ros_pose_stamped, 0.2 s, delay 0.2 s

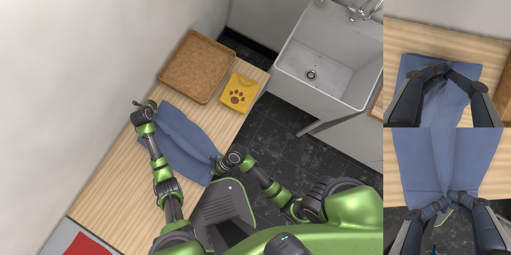R 314 1 76, 19 18 -97, 68 -74 0, 0, tips 0 -5 142, 12 8 144, -12 8 144. L 671 248 117, 14 14 -98, 73 -68 1, 0, tips 0 4 143, 12 -8 146, -12 -7 146. Base. Camera 239 137 1373, 23 -6 -97, -29 -96 0
right_pose: {position: {x: 0.3144, y: 0.0007, z: 0.0762}, orientation: {x: -0.923, y: -0.361, z: -0.122, w: 0.047}}
right_gripper: {position: 0.0000}
right_thumb: {thumb_x: 0.0000, thumb_y: -0.0055, thumb_z: 0.1417}
right_index: {index_x: 0.0115, index_y: 0.0081, index_z: 0.1445}
right_middle: {middle_x: -0.0115, middle_y: 0.0084, middle_z: 0.1439}
left_pose: {position: {x: 0.6709, y: 0.2482, z: 0.1171}, orientation: {x: -0.912, y: -0.398, z: -0.091, w: 0.036}}
left_gripper: {position: 0.0000}
left_thumb: {thumb_x: 0.0000, thumb_y: 0.0045, thumb_z: 0.1431}
left_index: {index_x: 0.0115, index_y: -0.0077, index_z: 0.1458}
left_middle: {middle_x: -0.0115, middle_y: -0.0073, middle_z: 0.1456}
base: {forward: 0.0000, left: 0.0000, turn_left: 0.000}

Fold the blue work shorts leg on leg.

right_pose: {position: {x: 0.3322, y: -0.0193, z: 0.0536}, orientation: {x: -0.924, y: -0.361, z: -0.119, w: 0.044}}
right_thumb: {thumb_x: 0.0000, thumb_y: 0.0143, thumb_z: 0.1297}
right_index: {index_x: 0.0115, index_y: -0.0103, index_z: 0.1355}
right_middle: {middle_x: -0.0115, middle_y: -0.0072, middle_z: 0.1364}
left_pose: {position: {x: 0.6996, y: 0.2157, z: 0.0709}, orientation: {x: -0.910, y: -0.402, z: -0.091, w: 0.036}}
left_thumb: {thumb_x: 0.0000, thumb_y: -0.0037, thumb_z: 0.1395}
left_index: {index_x: 0.0115, index_y: 0.0005, index_z: 0.1423}
left_middle: {middle_x: -0.0115, middle_y: -0.0001, middle_z: 0.1420}
